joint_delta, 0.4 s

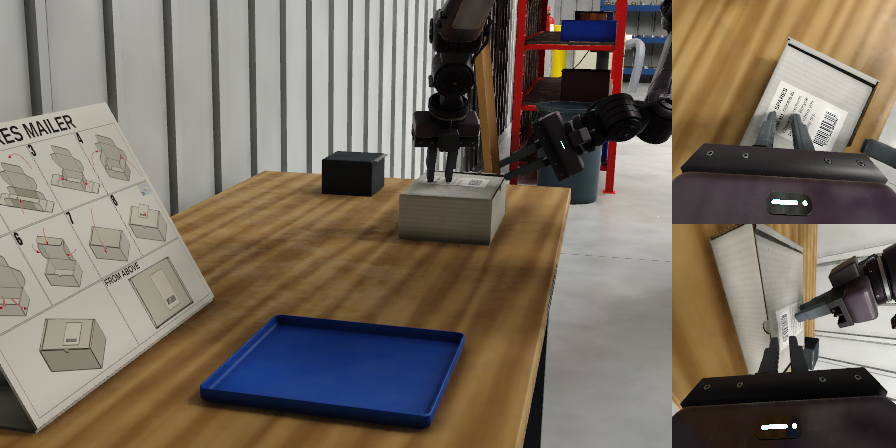R joints 40 51 -112 112 57 -40 -40, 448 -138 108, 87 17 -47, 46 9 88, 14. L joints 80 4 -113 64 -39 -1 94, 563 -97 95, 22 -36 -91, -85 -52 0, 22. Torso joints 839. Base. Camera -24 1467 400, 44 -87 -23, -89 -45 0

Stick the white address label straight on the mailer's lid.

R475541452599620521387500 L507497507503490502505501 T499 B500500500
